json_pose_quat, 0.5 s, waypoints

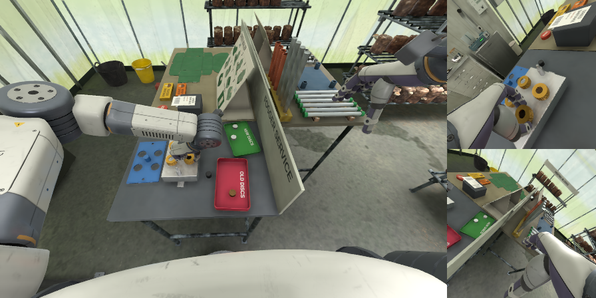R 399 -344 311, 0 0 -100, 100 0 0, 96, tips 15 -12 123, 21 106 124, 4 106 125, -13 107 122, -28 104 102. L 479 85 67, 1 0 -100, -48 -88 0, 34, tips 16 -22 124, 24 -69 125, 6 -71 125, -9 -40 58, -21 -40 53. Base. Head -6 52. Camera 126 -7 556, 61 -6 -79, -10 -99 0
{"right": {"position": [0.399, -0.344, 0.311], "rotation": [0.000, -0.707, -0.707, 0.001], "gripper": 0.096, "thumb": [0.015, -0.012, 0.123], "index": [0.021, 0.106, 0.124], "middle": [0.004, 0.106, 0.125], "ring": [-0.013, 0.107, 0.122], "little": [-0.028, 0.104, 0.102]}, "left": {"position": [0.479, 0.085, 0.067], "rotation": [0.001, 0.969, -0.247, 0.003], "gripper": 0.034, "thumb": [0.016, -0.022, 0.124], "index": [0.024, -0.069, 0.125], "middle": [0.006, -0.071, 0.125], "ring": [-0.009, -0.040, 0.058], "little": [-0.021, -0.040, 0.053]}, "base": [0.000, 0.000, 0.000], "head": [-0.102, 0.909]}

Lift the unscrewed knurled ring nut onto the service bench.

{"right": {"position": [0.398, -0.345, 0.311], "rotation": [0.000, -0.707, -0.707, 0.000]}, "left": {"position": [0.477, 0.084, 0.077], "rotation": [0.000, 0.985, -0.174, -0.002], "gripper": 0.019, "thumb": [0.016, -0.040, 0.120], "index": [0.022, -0.059, 0.122], "middle": [0.006, -0.059, 0.122], "ring": [-0.010, -0.042, 0.056], "little": [-0.021, -0.042, 0.051]}}
